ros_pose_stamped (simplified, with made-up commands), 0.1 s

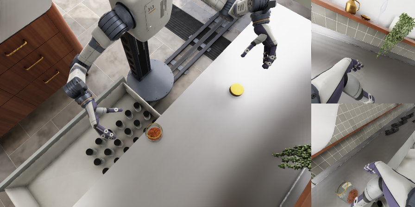R 366 -511 1045, 76 50 -41, 55 -84 0, 96, tips 15 -12 123, 21 106 124, 4 106 125, -13 107 122, -28 104 102. L 624 62 1119, 14 -81 -57, -94 -29 18, 91, tips 15 6 124, 21 -100 126, 4 -100 125, -12 -101 122, -28 -100 105. Camera 623 -508 1750, -26 23 -94, 73 68 -4
right_pose: {position: {x: 0.3664, y: -0.5114, z: 1.0449}, orientation: {x: -0.804, y: -0.240, z: -0.522, w: 0.155}}
right_gripper: {position: 0.0960}
right_thumb: {thumb_x: 0.0149, thumb_y: -0.0121, thumb_z: 0.1231}
right_index: {index_x: 0.0211, index_y: 0.1057, index_z: 0.1242}
right_middle: {middle_x: 0.0040, middle_y: 0.1064, middle_z: 0.1253}
right_ring: {ring_x: -0.0125, ring_y: 0.1067, ring_z: 0.1216}
right_little: {little_x: -0.0281, little_y: 0.1044, little_z: 0.1022}
left_pose: {position: {x: 0.6239, y: 0.0615, z: 1.1187}, orientation: {x: 0.736, y: -0.493, z: 0.321, w: 0.335}}
left_gripper: {position: 0.0905}
left_thumb: {thumb_x: 0.0151, thumb_y: 0.0059, thumb_z: 0.1244}
left_index: {index_x: 0.0211, index_y: -0.0996, index_z: 0.1255}
left_middle: {middle_x: 0.0040, middle_y: -0.0997, middle_z: 0.1253}
left_ring: {ring_x: -0.0125, ring_y: -0.1006, ring_z: 0.1216}
left_little: {little_x: -0.0282, little_y: -0.0999, little_z: 0.1046}

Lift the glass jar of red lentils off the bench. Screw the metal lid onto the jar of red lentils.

right_pose: {position: {x: 0.3805, y: -0.5020, z: 1.0159}, orientation: {x: -0.804, y: -0.240, z: -0.522, w: 0.155}}
right_thumb: {thumb_x: 0.0149, thumb_y: -0.0120, thumb_z: 0.1231}
right_index: {index_x: 0.0211, index_y: 0.1056, index_z: 0.1242}
right_ring: {ring_x: -0.0126, ring_y: 0.1067, ring_z: 0.1216}
left_pose: {position: {x: 0.6298, y: 0.0527, z: 1.0892}, orientation: {x: 0.813, y: -0.480, z: 0.229, w: 0.237}}
left_gripper: {position: 0.0912}
left_thumb: {thumb_x: 0.0152, thumb_y: 0.0059, thumb_z: 0.1243}
left_index: {index_x: 0.0211, index_y: -0.0997, index_z: 0.1255}
left_middle: {middle_x: 0.0040, middle_y: -0.1003, middle_z: 0.1253}
left_ring: {ring_x: -0.0125, ring_y: -0.1004, ring_z: 0.1216}
left_little: {little_x: -0.0281, little_y: -0.0996, little_z: 0.1042}
